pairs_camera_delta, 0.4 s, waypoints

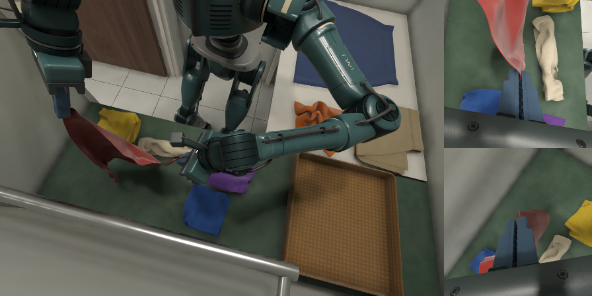R -301 -72 384, -39 68 61, -60 -70 40, 2. L -99 32 516, -61 13 78, 39 -81 44, 2. Base. Camera 1530, 5 -36 -93

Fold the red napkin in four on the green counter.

R: position x=-20 y=+5 z=+16 rotation rx=-2.4 ry=+8.4 rz=+9.8 grip=-1 | L: position x=+5 y=-4 z=-22 rotation rx=-5.1 ry=+3.6 rz=-6.2 grip=-1 | base forward=+0 left=+0 turn_left=+0.0
